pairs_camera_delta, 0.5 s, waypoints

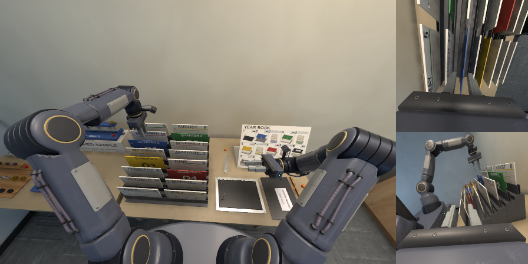R 235 156 602, -100 3 3, 1 -46 89, 28. L -288 3 700, 0 71 70, -5 70 -71, 26. Base. Camera 1594, 0 -71 -70

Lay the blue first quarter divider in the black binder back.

R: position x=-15 y=-8 z=-5 rotation rx=-3.0 ry=+0.6 rz=+4.2 | L: position x=-2 y=+22 z=+23 rotation rx=+0.1 ry=+0.0 rz=+0.1 | base forward=+1 left=+0 turn_left=+0.0
